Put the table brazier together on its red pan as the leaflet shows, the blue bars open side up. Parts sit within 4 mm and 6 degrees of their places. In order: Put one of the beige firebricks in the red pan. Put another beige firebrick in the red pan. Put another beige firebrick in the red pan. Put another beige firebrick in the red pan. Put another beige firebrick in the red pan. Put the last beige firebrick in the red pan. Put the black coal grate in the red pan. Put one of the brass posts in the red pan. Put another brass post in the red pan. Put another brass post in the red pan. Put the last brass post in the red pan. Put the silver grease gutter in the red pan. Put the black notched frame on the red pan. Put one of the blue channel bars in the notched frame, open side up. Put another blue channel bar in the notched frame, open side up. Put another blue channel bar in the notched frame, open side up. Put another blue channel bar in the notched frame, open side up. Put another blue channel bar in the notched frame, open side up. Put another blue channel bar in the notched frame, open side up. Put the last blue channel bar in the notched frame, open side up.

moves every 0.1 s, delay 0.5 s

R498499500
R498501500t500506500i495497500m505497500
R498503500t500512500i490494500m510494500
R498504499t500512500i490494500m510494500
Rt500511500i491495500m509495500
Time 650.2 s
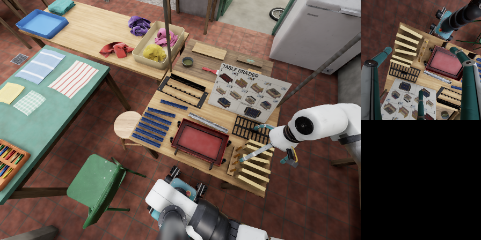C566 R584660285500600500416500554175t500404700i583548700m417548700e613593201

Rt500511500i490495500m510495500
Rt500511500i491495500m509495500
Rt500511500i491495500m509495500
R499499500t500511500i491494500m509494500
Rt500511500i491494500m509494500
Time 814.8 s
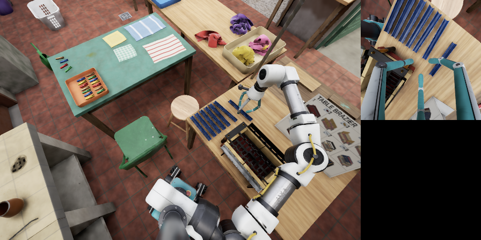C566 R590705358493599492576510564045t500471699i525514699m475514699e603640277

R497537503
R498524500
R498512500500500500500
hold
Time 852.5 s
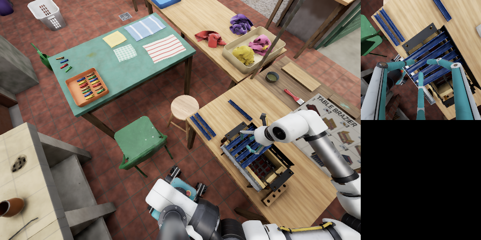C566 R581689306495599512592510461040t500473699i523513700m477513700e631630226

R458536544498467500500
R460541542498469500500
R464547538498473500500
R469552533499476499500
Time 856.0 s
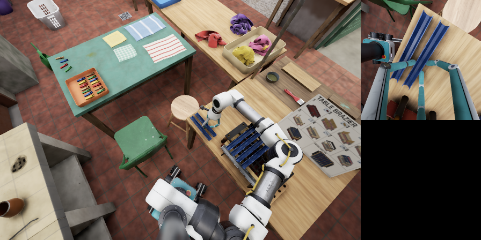C566 R546741345490599493581512557031t500476700i517512700m483512699e604656278

R501437497500501500500i494492497
R504431492501504500500
R511432484501509500500e515463480
R520436474501516500500
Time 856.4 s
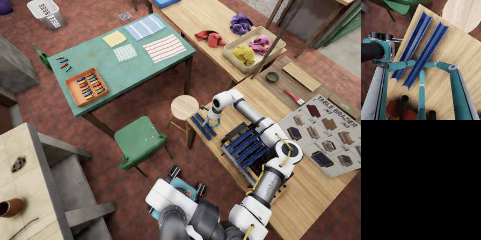C566 R546737344490599493581512557023t500477699i511511697m489511697e604654277

R528444464502522501500m505491497
R535453456502527501500
R539462451503530501500
R542469448503533500500
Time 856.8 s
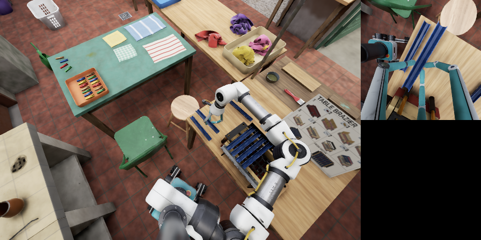C566 R547719343490599494583512555022t500477699i510511697m490511697e607643274

R543476445503534500500
R544481444503535500500e532494424
R544486443503536499500i495491497m504490498e527496422
R544490443502536499500e523501421
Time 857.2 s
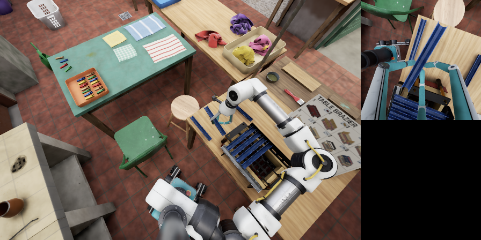C566 R557702332489599499593511534022t500477699i510510697m490511697e619634258

R544494443502536498500e518506422
R545497443502536498500e513509421
R544501443502536498500e509513420
R544504444502536497500e504516424
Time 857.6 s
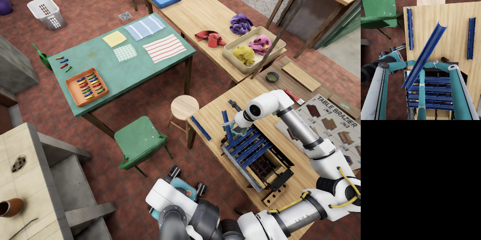C566 R571694316490599508599511497022t500477699i510510697m490511697e629632234

R541509448502534497500e500519429
R537512453501531497500t500514496i496491498
R529516461501525498500
R522519471501519498500
